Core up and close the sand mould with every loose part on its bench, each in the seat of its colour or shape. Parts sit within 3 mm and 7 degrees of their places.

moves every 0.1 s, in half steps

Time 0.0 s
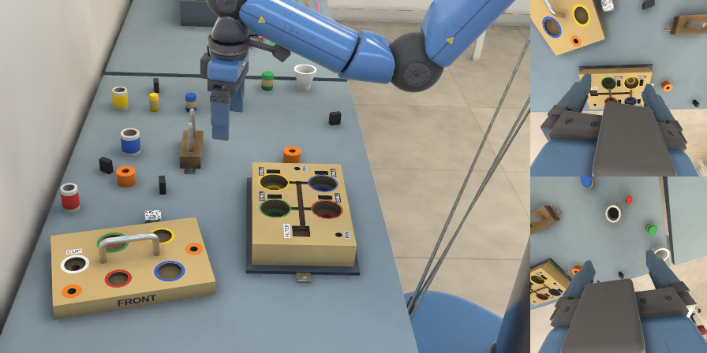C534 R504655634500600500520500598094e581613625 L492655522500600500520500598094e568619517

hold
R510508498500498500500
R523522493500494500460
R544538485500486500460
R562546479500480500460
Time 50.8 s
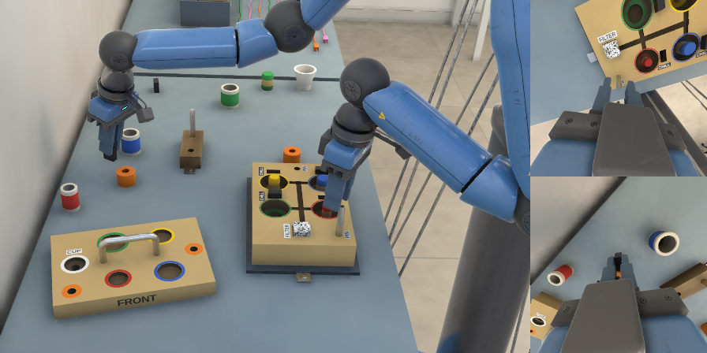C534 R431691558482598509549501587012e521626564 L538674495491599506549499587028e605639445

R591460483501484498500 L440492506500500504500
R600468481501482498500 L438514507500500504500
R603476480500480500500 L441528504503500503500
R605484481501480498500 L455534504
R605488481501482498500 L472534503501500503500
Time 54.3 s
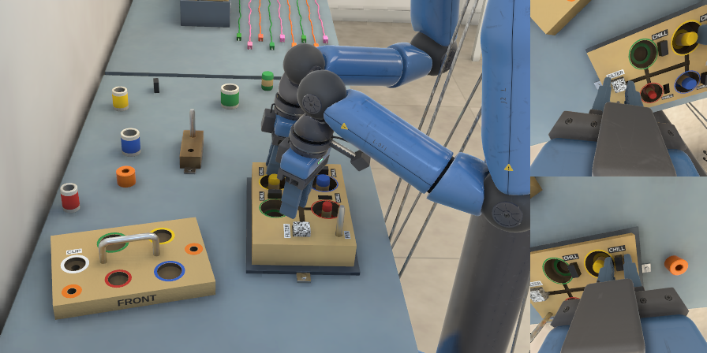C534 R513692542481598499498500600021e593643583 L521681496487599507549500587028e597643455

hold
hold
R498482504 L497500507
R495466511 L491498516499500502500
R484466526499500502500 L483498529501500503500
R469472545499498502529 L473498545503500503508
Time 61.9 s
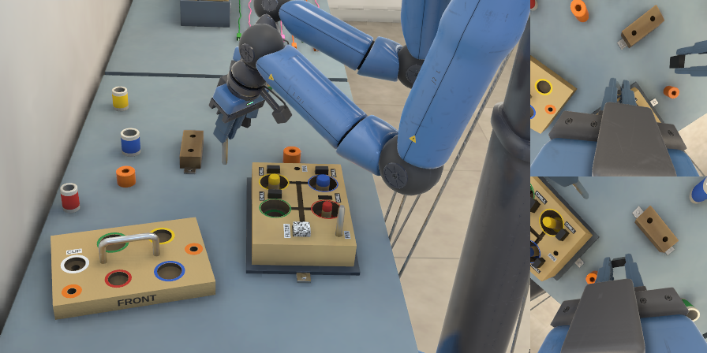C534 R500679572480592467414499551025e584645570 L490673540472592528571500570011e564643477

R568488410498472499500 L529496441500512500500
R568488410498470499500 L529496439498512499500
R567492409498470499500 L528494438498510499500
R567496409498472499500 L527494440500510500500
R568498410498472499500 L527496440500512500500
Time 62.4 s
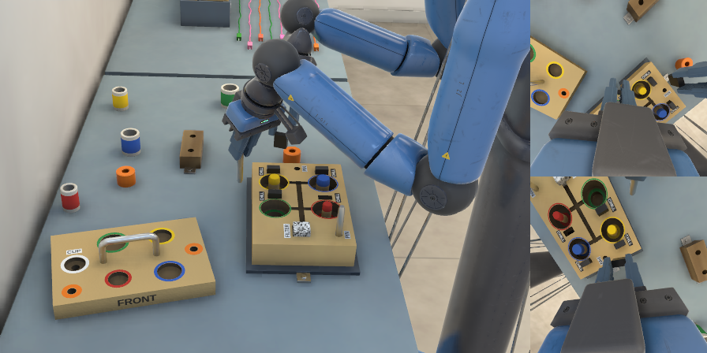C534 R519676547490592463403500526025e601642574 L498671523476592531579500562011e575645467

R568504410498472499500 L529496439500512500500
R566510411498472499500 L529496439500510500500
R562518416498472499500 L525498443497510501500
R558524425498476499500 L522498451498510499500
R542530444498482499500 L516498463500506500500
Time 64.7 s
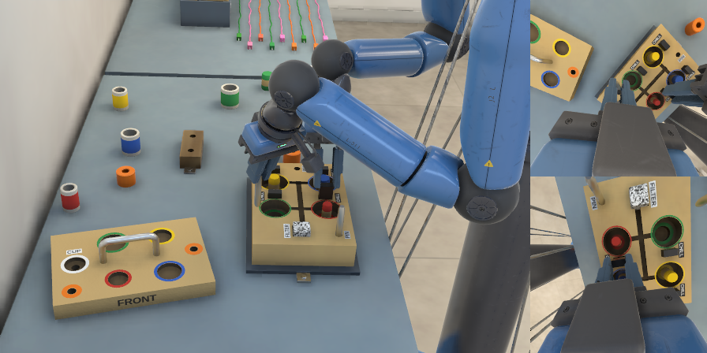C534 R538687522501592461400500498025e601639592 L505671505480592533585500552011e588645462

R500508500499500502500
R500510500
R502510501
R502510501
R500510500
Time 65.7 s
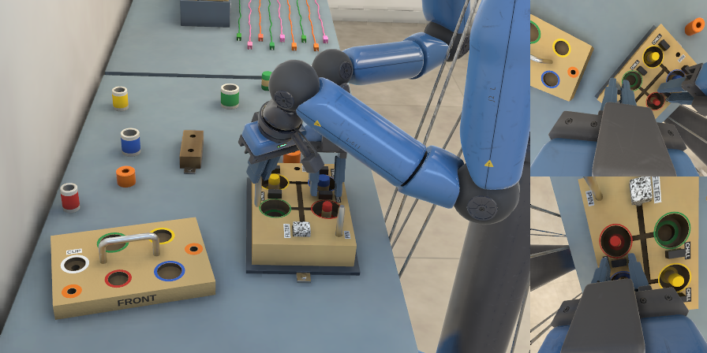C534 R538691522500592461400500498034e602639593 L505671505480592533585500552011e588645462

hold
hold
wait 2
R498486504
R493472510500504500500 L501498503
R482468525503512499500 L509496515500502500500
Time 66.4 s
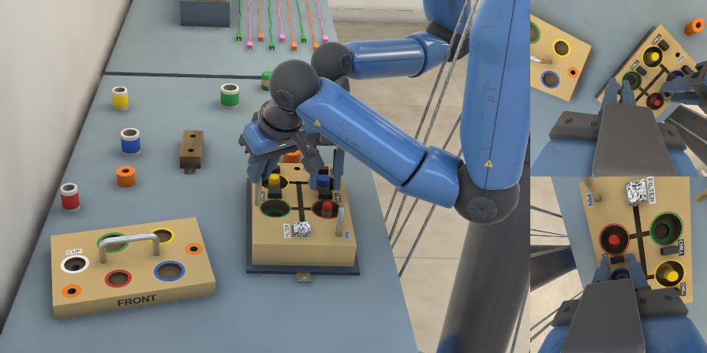C534 R537687523500592461400500501034e602639592 L506670506480592533585500552011e588645462

R469468545504518500520 L517494531500506500500
R455472566504526500500 L527494553500510500500
R446478583505534498500 L533494569500514500500
R440486590507536499500 L538496578500516500500
R442492590507538499500 L540498581500516500500
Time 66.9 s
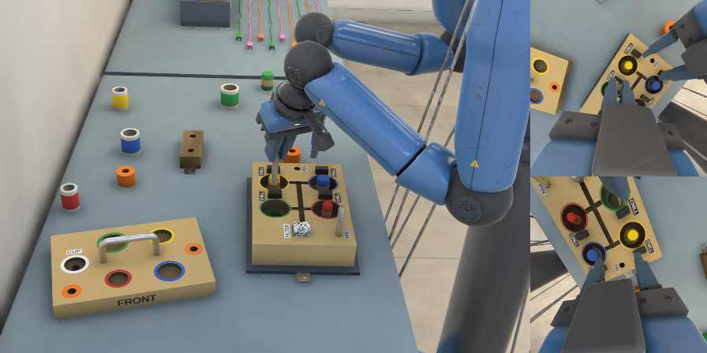C534 R523681544490594467404500529054e606640581 L514669523483592535591501542011e585645460

R446496592507538499500 L539502581503514499500
R448500593507536499500 L539508581503514499500
R451504594508538497500 L537514575500514500500
R456504594506538496500 L533518567500514500500
R461506597506536496500 L526520551501510498500
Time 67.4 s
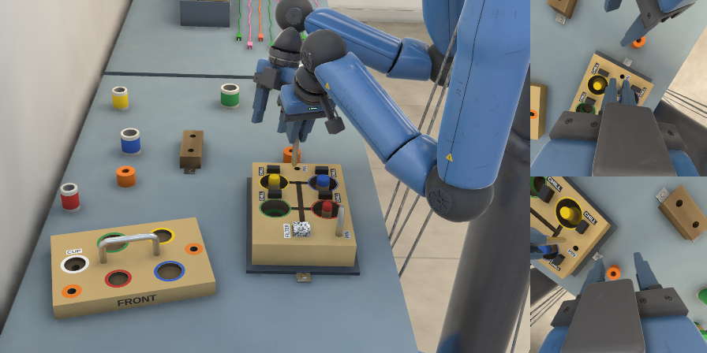C534 R510681570483596476421501561054e598642570 L524673544488592537595501530011e579645463

R465508598506536496500 L514518532503506499500
R472510597506538496500 L506510516
R477512597506538496500
R483512597506538496500
R487510599504538495500
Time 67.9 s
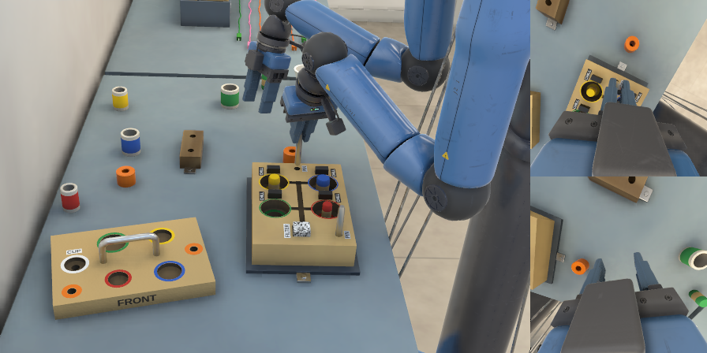C534 R504684597480597487447500585054e586645568 L525675547489592538596500528011e579645464

R490512601505538494500
R496512603505536494500
R502512604502536495500
R506512604502538495500
R508512604503538493500
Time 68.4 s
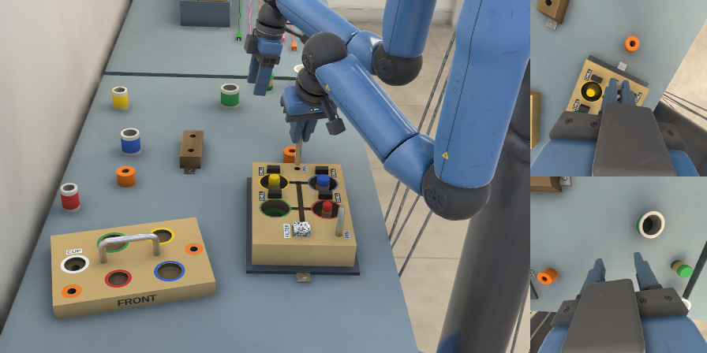C534 R504688625483598496480501598054e574645575 L525675547489592538596500528011e579645464

R513512604503538493500
R517512604502538495500
R517512604502536495500
R518512598501534494500
R518510587501530494500
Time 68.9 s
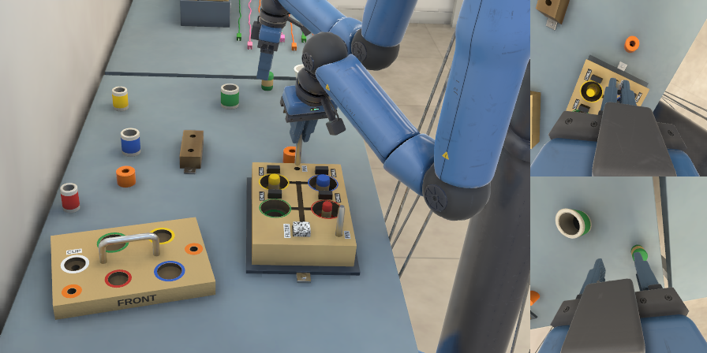C534 R509691653488599501514501599054e564643588 L525675547489592538596500528011e579645464

R513508565502524496500
R508506541501516498500
R505504518
R502500505
hold
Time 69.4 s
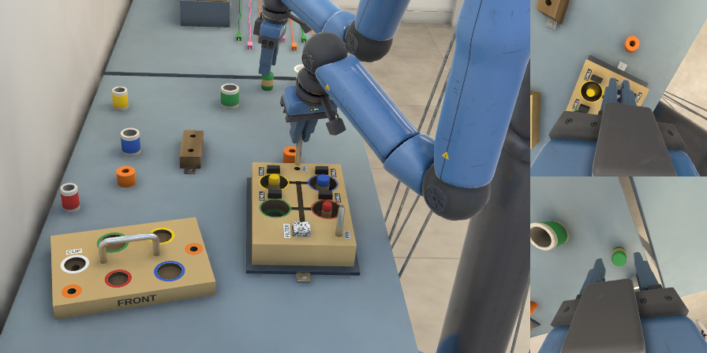C534 R511693661490599502523500597054e561642594 L525675547489592538596500528011e579645464

hold
hold
R500504500501500498500 L500504500
R501508498 L500508500
R501510498 L500510500500502500500
R501510498 L500510500
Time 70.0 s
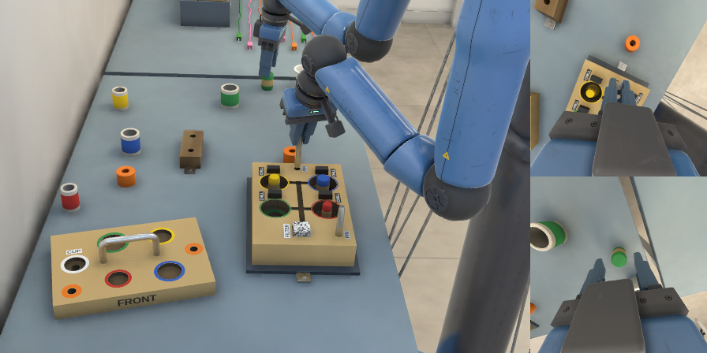C534 R511694661491600503523500597054e561642594 L525677547489592538596500528011e579645464

R500510500 L501510498
R500510500 L501510498
R500508500 L500510500
R500508500 L500510500
R500510500 L501510498
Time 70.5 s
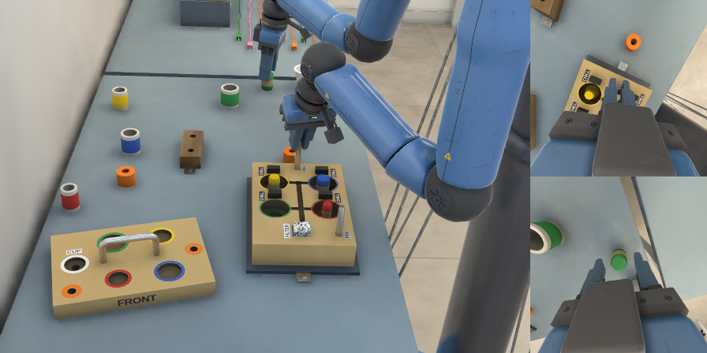C534 R511697661491600503523500597054e562642594 L525680547489592538596500528011e579645463

R500508500500500500460 L501510498
R500504500500500500460 L501510498
R500500500500500500460 L501510498
R501500498500500500460 L501510498
R501498498500500500466 L500510500
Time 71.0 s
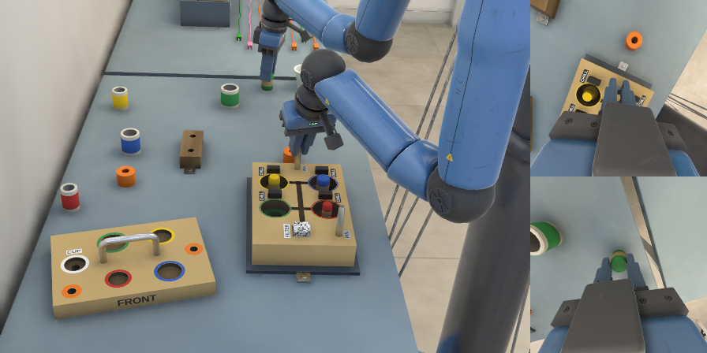C534 R511698661491600502523500597029e562642594 L525683547489592539596500528011e580645463

L500510500
R500500500 L501508498499500502517
L501504498
hold
hold
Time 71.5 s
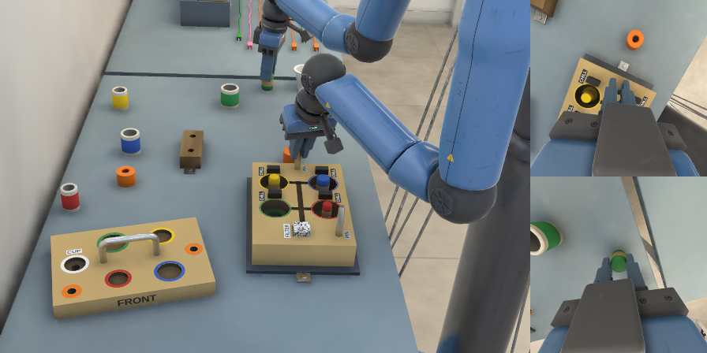C534 R511698661491600502523500597028e562642594 L525684547488592538596501528011e580645462

hold
hold
hold
hold
hold
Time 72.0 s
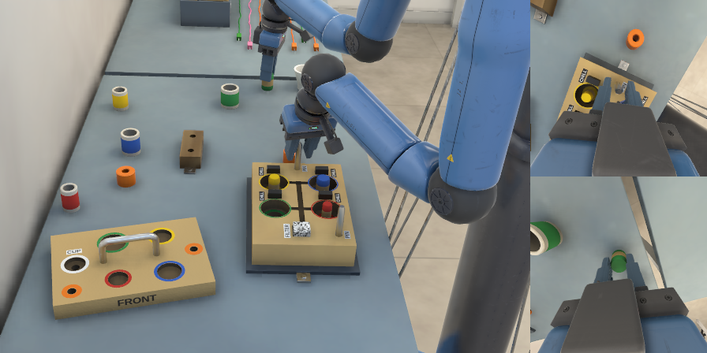C534 R511698661491600502523500597028e562642594 L525684547488592538596501528028e580645462

hold
hold
hold
R500484480500494500500 L500484500
R500468456500488500500 L500470500
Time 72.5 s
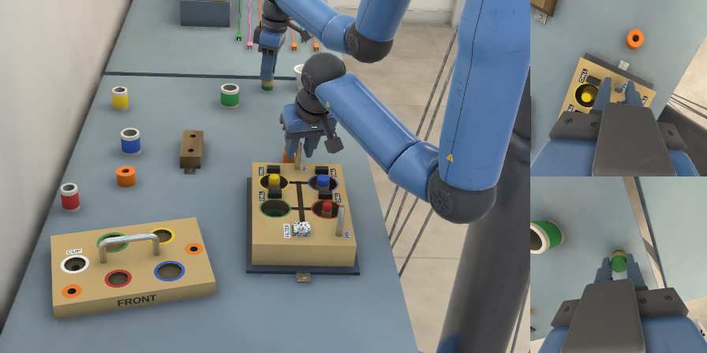C534 R511697659491600502522500598028e562642592 L525683547489592538596501528028e580645462

R502466426500480500500 L498462495
R504468403500472500500 L496460485501498498500
R502472392500468500500 L490464469501496498500
R501478389498466499500 L482472452500496500500
R503480390498466499500 L476480437500494500500
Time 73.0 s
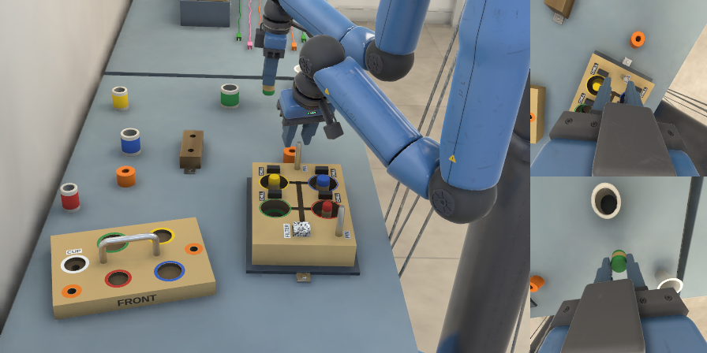C534 R511689634491600501496499600028e572645577 L523673540488592538596500530028e581645462

R503482390498466499500 L472486424500492500500
R501482389497466501500 L470492419500492500500
R501482389497466501500 L469496418499492502500
R503482390498466499500 L469498418501490503500
R503484390500466500500 L470502419500490500500
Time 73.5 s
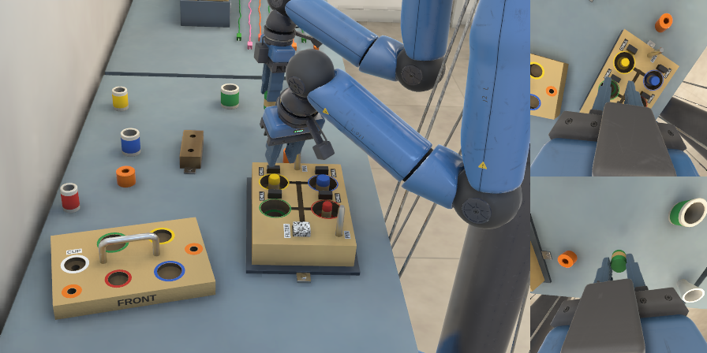C534 R512683603491600497464499593028e585645568 L515671518485591538593500537028e589644459

R501484389497466501500 L470504421500492500500
R501484389497466501500 L468508420500492500500
R501486389498466499500 L469510418499492502500
R501486389498466499500 L469510418499492502500
R501486389498466499500 L467510417500490500500
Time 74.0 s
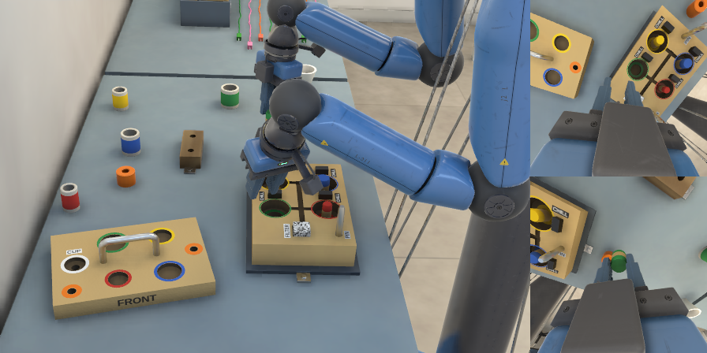C534 R513679572493600495436499577028e593644572 L506673495482591538590500544028e592644463

R502488387498466499500 L467510417500490500500
R501490389497466501500 L469512418500492500500
R501492389497466501500 L467512417499492502500
R502494387498468499500 L467510417499490502500
R502496387498468499500 L469512418500490500500
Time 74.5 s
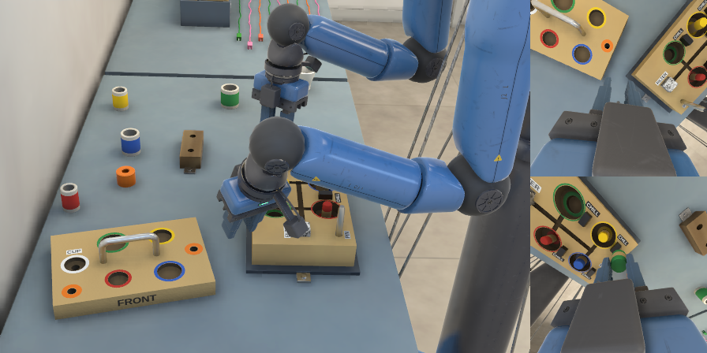C534 R514677542494600493415499553028e585645578 L497676472478590537586500552028e585645467

R499500388498466499500 L469512418500492500500
R500504391498466499500 L469510418500492500500
R501508404498472499500 L469510418498492499500
R501514424498478499500 L468510420497492501500
R500524452498486499500 L472508426499492502500
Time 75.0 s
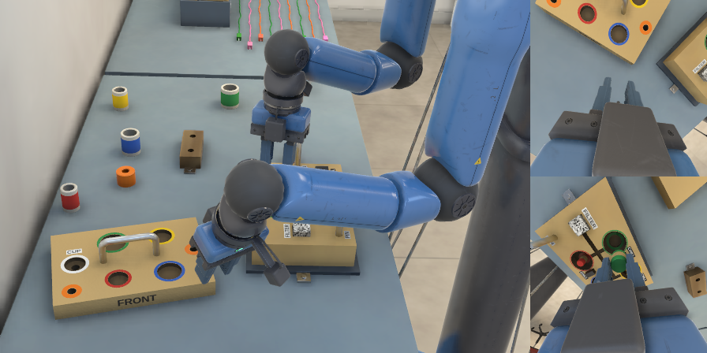C534 R514678515497600491404500527028e573645570 L488679449475590536581500558028e573645463

R500530476500492500500 L475506432500492500500
R500536491 L483504451500494500500
R501540498 L488504468
R500526500 L493502486497498501500
hold
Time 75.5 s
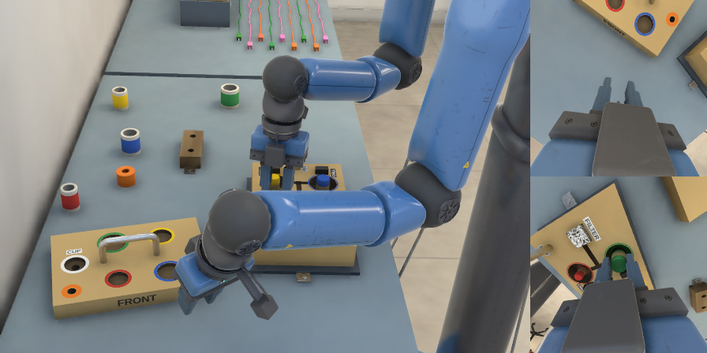C534 R514688512498600491403500524028e573645570 L484681437473590534579500562028e566644458

L502500501
hold
hold
hold
R502502501
R502506501
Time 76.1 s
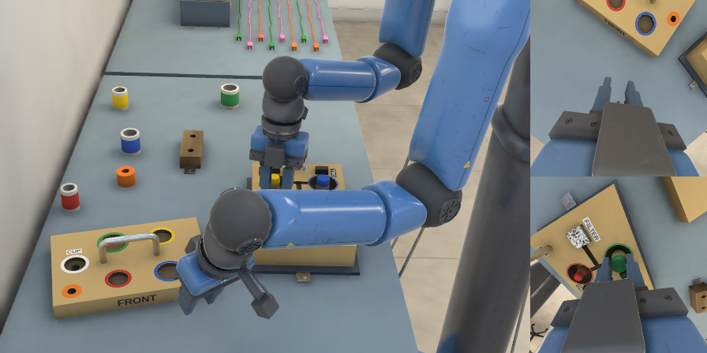C534 R514688512498600491403500524028e573645570 L484681437473590534579500562028e567644458

R500508500
R500510500
R500510500
R500510500
R500510500
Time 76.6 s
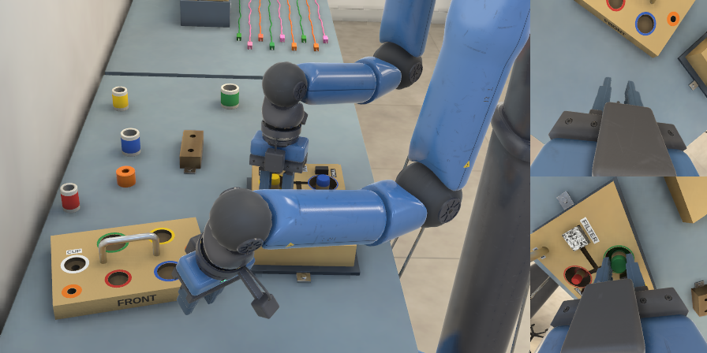C534 R514690512498600491403500524028e573645571 L484681437473590534579500562028e567644458

R502510501
R502508501
hold
R500500500500500500510
hold
hold
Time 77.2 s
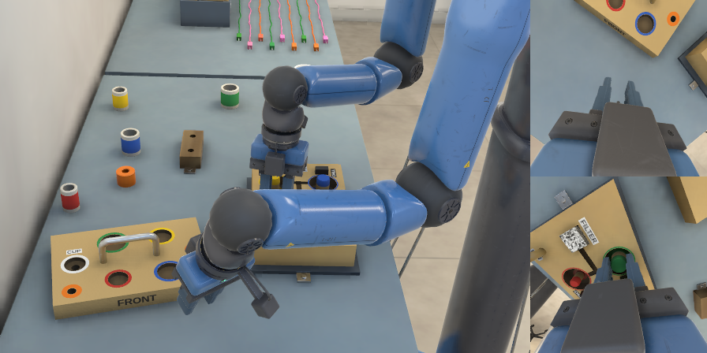C534 R514692512498600491403500524028e573645571 L484681437473590534579501562028e567644458

hold
hold
hold
hold
hold
R498484499
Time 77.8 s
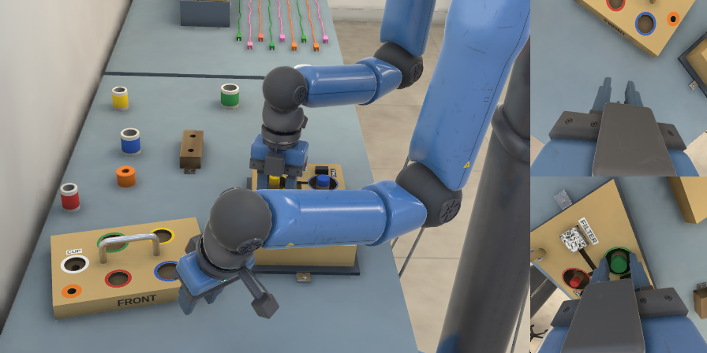C534 R514692512498600491403500524038e573645571 L484681437473590534579500562028e567644458

R493470497498504499500
R479466488496510500500
R465468480495518502497
R448472470492526503500
R433478464489532506500
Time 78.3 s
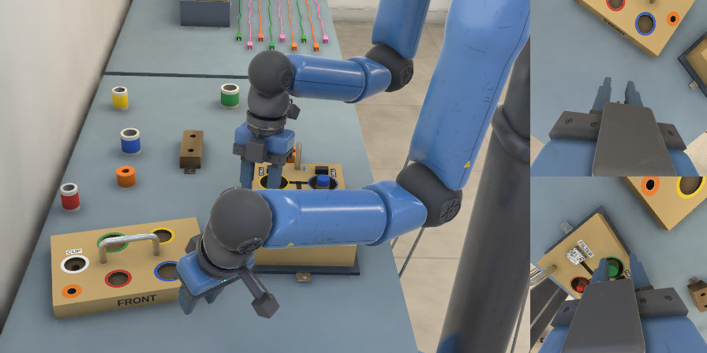C534 R504683506494599486408500540038e568645566 L484681437473590534579501562028e567644458

R427482463488534508500
R429486464488534508500
R429490464488536508500
R427492463488536508500
R426494465490534509500
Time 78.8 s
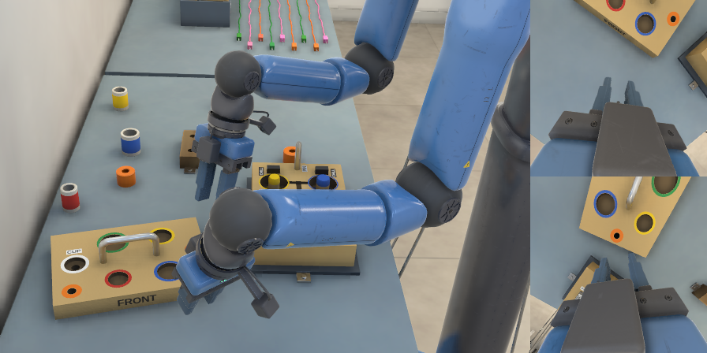C534 R484680496481596479427501568035e557642558 L484681437473590534579501562028e567644458

R428496466491534511500
R428498466492536512500
R428500466492536512500
R428504466492534512500
R430506466492534512500
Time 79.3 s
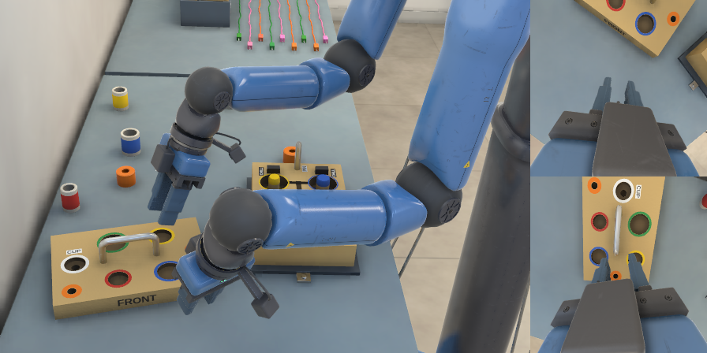C534 R463681486465592481454500589035e546637549 L484681437473590534579501562028e567644458

R432508470494532513500
R440510473497528512500
R456510480498522510500
R473510488497514507500
R487506494
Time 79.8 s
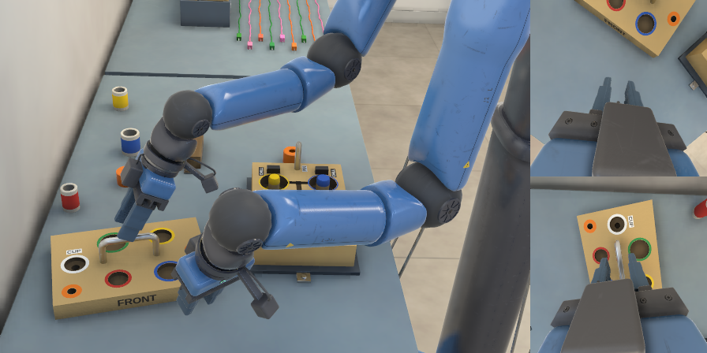C534 R450684481454588487474500596035e538631541 L484681437473590534579500562028e567644458

hold
hold
hold
hold
hold
R502516501
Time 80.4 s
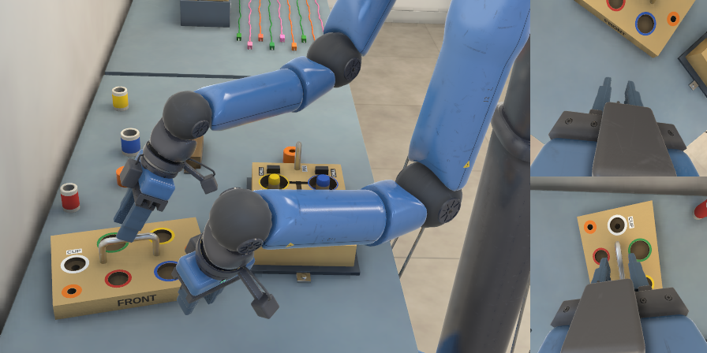C534 R450684481454588487473500596035e538630541 L484681437473590534579500562028e567644458

R502532501501502498500
R500538500
R500534500500500500465
R500524500
R500510500
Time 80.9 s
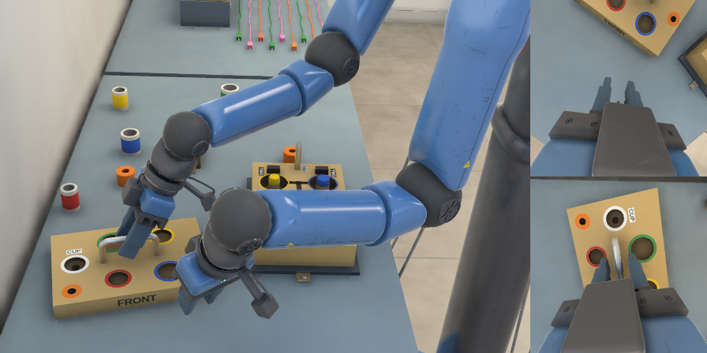C534 R450693481454588488474500597033e537630540 L484681437473590534579500562028e567644458

R500502500
hold
hold
hold
hold
hold
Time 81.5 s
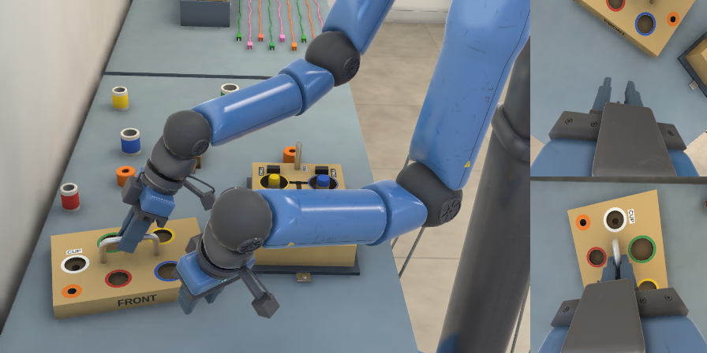C534 R450692481454588487474500597012e537630540 L484681437473590534579501562028e567644458

R502496501
R502484501
R504470500
R508452501500496500500
R517436505498490504500
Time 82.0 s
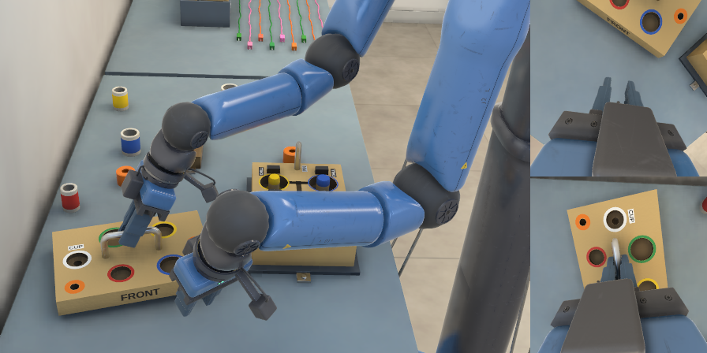C534 R451688481456589487471500596012e538631541 L483681437473590534579500562028e566644458

R530434511498486505500
R546428519498480504500
R555430524498474504500
R564440528498468504500
R571450532498464504500
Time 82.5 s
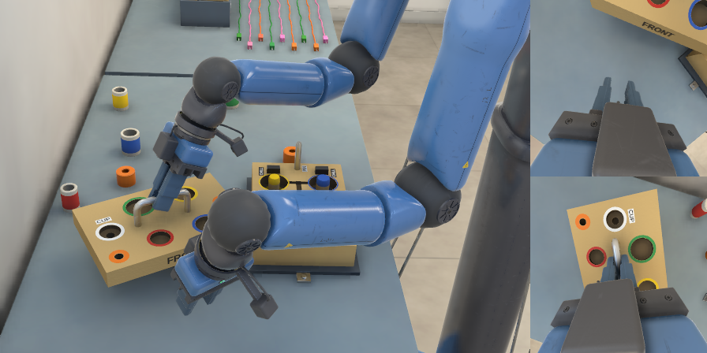C534 R466674488460589476448500585012e549638551 L484681437473590534579500562028e566644458

R575450533498464504500
R574452535498464504500
R577456534499464502500
R577458534499464502500
R577460534497464503500
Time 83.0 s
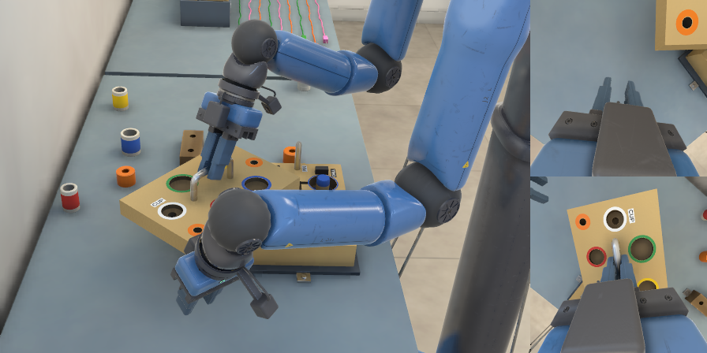C534 R487665498472589463421500561012e562644563 L484681437473590534579500562028e566644458

R576464536497464503500
R576466536497464501500
R578468537497462501500
R579472535499462502500
R578476537499464502500
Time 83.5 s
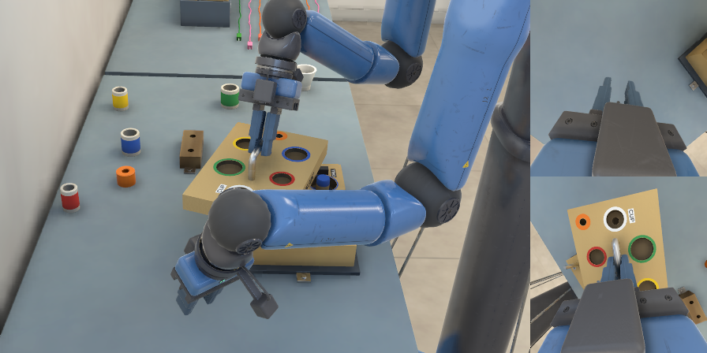C534 R508660508487588455404500528012e574645572 L484681437473590534579500562028e566644458

R576478536497464501500
R572484534497466501500
R561488529497472501500
R549490524497478501500
R533492515499486502500
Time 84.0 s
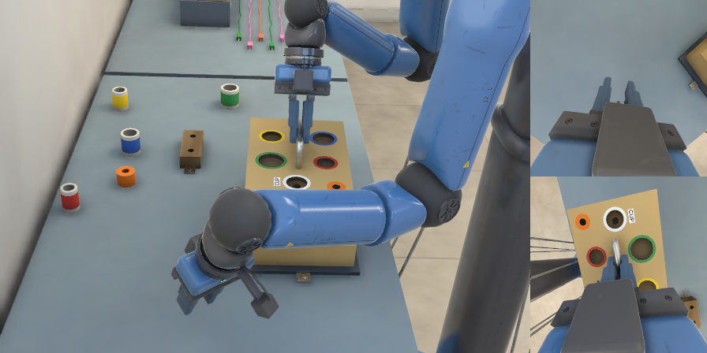C534 R524659516500588452400500501012e585645579 L484681437473590534579500562028e567644458

R520492509500492500500
R511490505498496499500
hold
hold
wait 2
R504490502
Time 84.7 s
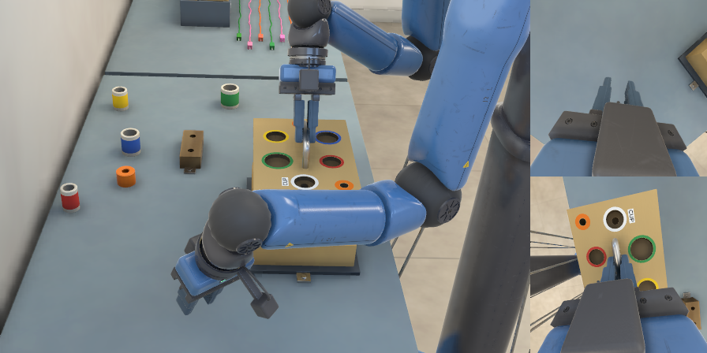C534 R526659516501588452400500498012e587644580 L484681437473590534579500562028e567644458

hold
hold
R503488503
hold
hold
R502492501
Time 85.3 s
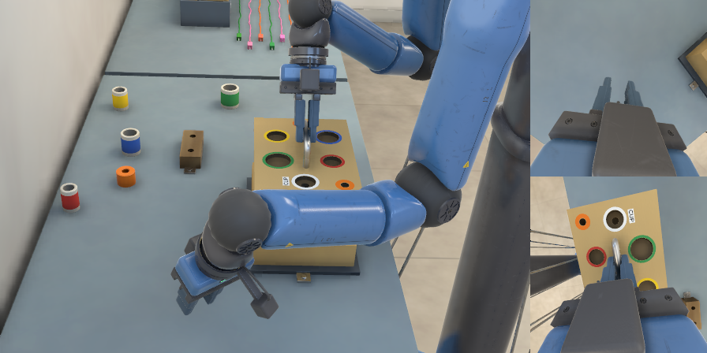C534 R526659517501588452400500498012e587644580 L484681437473590534579500562028e567644458

R502496501499498502500
R502500501
R502500501500500500500
R502498501
R502498501
